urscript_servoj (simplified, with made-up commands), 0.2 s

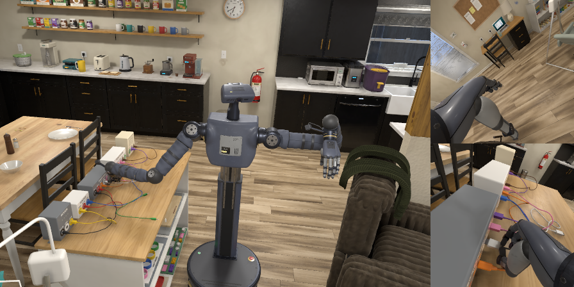R joints 35 31 107 69 -75 -68 95, 32 -775 31, 1 -35 -94, -99 15 -6, 0, tips 16 37 107, 19 53 108, 7 44 66, -10 42 59, -22 41 53. L joints 8 88 34 111 90 -95 20, 410 453 472, 0 0 -100, -100 0 0, 96, tips 15 12 123, 21 -106 124, 4 -106 125, -13 -107 122, -28 -104 102. Torso joints 804. Base. Camera 1800 85 1198, -90 -9 -42, -12 99 4
right: servoj([0.6135, 0.5466, 1.8696, 1.2077, -1.3116, -1.1792, 1.6507])
right: rq_move(255)
right: set_thumb([0.016, 0.037, 0.107])
right: set_index([0.019, 0.053, 0.108])
right: set_middle([0.007, 0.044, 0.066])
right: set_ring([-0.010, 0.042, 0.059])
right: set_little([-0.022, 0.041, 0.053])
left: servoj([0.1399, 1.5356, 0.5948, 1.9433, 1.5746, -1.6646, 0.3540])
left: rq_move(0)
left: set_thumb([0.015, 0.012, 0.123])
left: set_index([0.021, -0.106, 0.124])
left: set_middle([0.004, -0.106, 0.125])
left: set_ring([-0.013, -0.107, 0.122])
left: set_little([-0.028, -0.104, 0.102])
set_torso([0.804])
set_base([0.000, 0.000, 0.0000])

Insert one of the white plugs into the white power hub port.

right: servoj([0.6062, 0.5731, 1.8671, 1.1625, -1.3187, -1.1804, 1.6724])
right: set_thumb([0.018, 0.047, 0.101])
right: set_index([0.021, 0.043, 0.102])
right: set_middle([0.007, 0.044, 0.064])
right: set_ring([-0.010, 0.043, 0.057])
right: set_little([-0.021, 0.041, 0.052])
left: servoj([0.1396, 1.5406, 0.5939, 1.9472, 1.5775, -1.6622, 0.3597])
set_base([0.000, 0.000, -0.0003])
